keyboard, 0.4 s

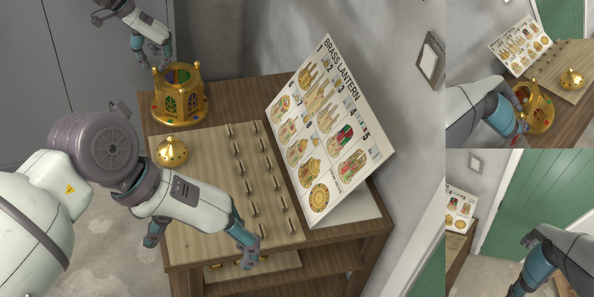R -22 681 405, 0 100 -1, 99 0 -13, 119, tips 21 -14 152, 30 130 154, 6 130 155. L -174 967 1152, -1 100 -1, -99 -1 11, 10, tips 21 -36 153, 24 -79 155, 9 -54 93. Base. Camera 1109, 1 75 66, 100 -2 0

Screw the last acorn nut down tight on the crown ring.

L> r1 q35
